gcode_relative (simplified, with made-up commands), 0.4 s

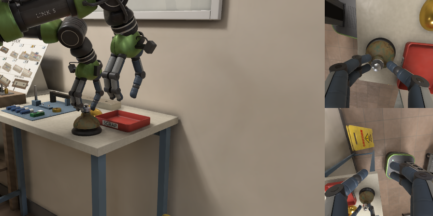R 457 -365 1054, -7 -1 -100, -98 -16 7, 45, tips 0 -31 146, 12 30 146, -12 30 146. L 502 -114 963, -11 -1 -99, 98 17 -11, 31, tips 0 25 145, 12 -24 146, -12 -24 147. Base. Camera 12 -927 1196, 70 68 -24, 70 -71 4

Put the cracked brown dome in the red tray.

T1 G91 G1 X0.0 Y0.0 Z0.0 A0.0 B0.0 C0.0 S45.4
T2 G91 G1 X-1.2 Y-0.9 Z0.4 A-0.6 B-0.1 C2.1 S16.4
T2 M100 (thumb) 0.0 -8.5 0.9
T2 M100 (index) 0.0 8.4 0.9
T2 M100 (middle) 0.0 8.2 0.1
